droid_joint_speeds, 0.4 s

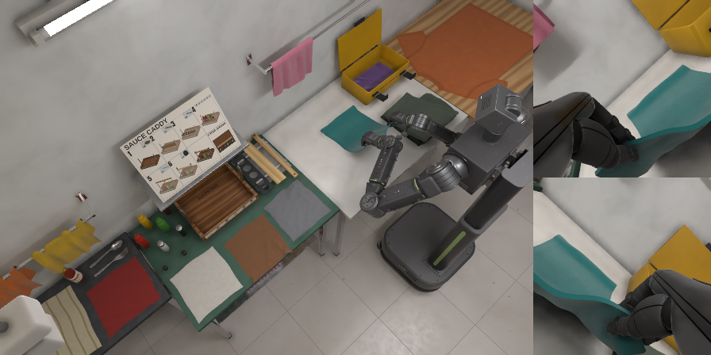R joints 9 3 -35 118 -22 -80 33, 485 -32 134, 27 0 -96, 96 0 27, 0, tips 14 34 106, 19 44 106, 3 40 106, -11 38 102, -24 40 92. L joints 30 43 -54 128 3 -81 64, 485 135 149, 27 0 -96, -96 0 -27, 0, tips 13 -30 106, 19 -42 105, 5 -43 107, -11 -38 102, -23 -40 92. Torso joints 779. Base. Camera -142 1083 1821, 43 -24 -87, -64 -76 -10

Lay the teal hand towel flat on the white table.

[-0.01, -0.01, 0.01, 0.01, 0.00, -0.02, -0.02, 1.00, 0.000, 0.000, 0.000, 0.000, 0.000, 0.000, 0.000, 0.000, 0.000, 0.000, 0.000, 0.000, 0.000, 0.000, 0.000, 0.14, 0.07, -0.17, 0.00, 0.03, 0.01, 0.13, 1.00, 0.000, 0.000, 0.000, 0.000, 0.000, 0.000, 0.000, 0.000, 0.000, 0.000, 0.000, 0.000, 0.000, 0.000, 0.000, -0.002, 0.000, 0.000, 0.000]
